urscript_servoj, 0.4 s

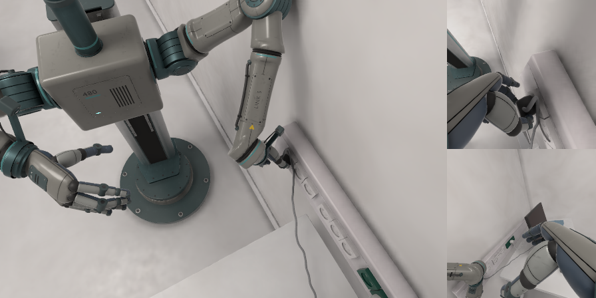R joints 141 63 76 126 102 39 -114, 425 13 1214, -6 83 -55, 97 18 17, 93, tips 15 -10 122, 21 103 119, 4 105 123, -13 105 119, -28 102 98. L joints 163 45 -1 126 -57 -87 -88, 399 418 888, 46 62 -64, 80 2 60, 48, tips 16 -24 122, 22 -109 117, 3 -65 126, -8 -28 64, -17 -31 56. Torso joints 732. Camera 665 139 1719, -40 14 -91, 32 95 0
servoj([2.4594, 1.1067, 1.3266, 2.2017, 1.7819, 0.6745, -1.9942]) # right
rq_move(0) # right
set_thumb([0.015, -0.010, 0.122]) # right
set_index([0.021, 0.103, 0.119]) # right
set_middle([0.004, 0.105, 0.123]) # right
set_ring([-0.013, 0.105, 0.119]) # right
set_little([-0.028, 0.102, 0.098]) # right
servoj([2.8408, 0.7847, -0.0102, 2.1959, -0.9934, -1.5169, -1.5365]) # left
rq_move(124) # left
set_thumb([0.016, -0.024, 0.122]) # left
set_index([0.022, -0.109, 0.117]) # left
set_middle([0.003, -0.065, 0.126]) # left
set_ring([-0.008, -0.028, 0.064]) # left
set_little([-0.017, -0.031, 0.056]) # left
set_torso([0.732])

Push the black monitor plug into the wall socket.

servoj([2.4620, 1.1073, 1.3278, 2.2039, 1.7815, 0.6764, -1.9924]) # right
servoj([2.8465, 0.7734, -0.0135, 2.2011, -0.9876, -1.5113, -1.5384]) # left
rq_move(167) # left
set_thumb([0.017, -0.053, 0.111]) # left
set_index([0.022, -0.109, 0.116]) # left
set_middle([0.004, -0.050, 0.120]) # left
set_ring([-0.008, -0.029, 0.063]) # left
set_little([-0.017, -0.031, 0.057]) # left
